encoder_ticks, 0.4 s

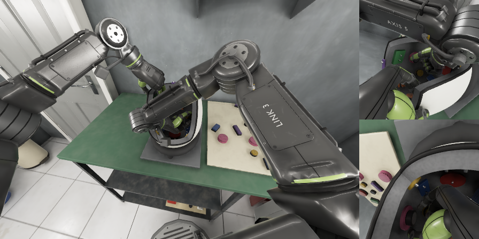R joints 114 1 -126 96 84 -104 -24, 474 -157 154, 38 -92 7, 11 -3 -99, 25, tips 15 19 124, 15 74 125, 7 43 73, -10 40 65, -22 40 58. L joints 100 14 -72 70 105 -84 -67, 533 -21 250, 41 1 -91, 46 86 22, 26, tips 12 -21 123, 21 -63 125, 6 -62 126, -10 -43 56, -22 -41 51. Torso joints 437. Base. Camera 105 -20 507, 71 -18 -68, -24 -97 0
3346,2055,612,3139,3005,869,1776,25,15,19,124,15,74,125,7,43,73,-10,40,65,-22,40,58,3181,2207,1224,2846,3244,1095,1281,26,12,-21,123,21,-63,125,6,-62,126,-10,-43,56,-22,-41,51,437,0,0,2048

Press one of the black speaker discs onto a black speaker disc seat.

3358,2053,626,3132,3014,858,1764,6,15,30,124,15,62,125,7,43,74,-10,40,65,-21,39,59,3181,2208,1222,2850,3242,1095,1279,11,20,-76,93,20,-37,113,5,-37,111,-11,-42,56,-21,-41,52,437,0,0,2048
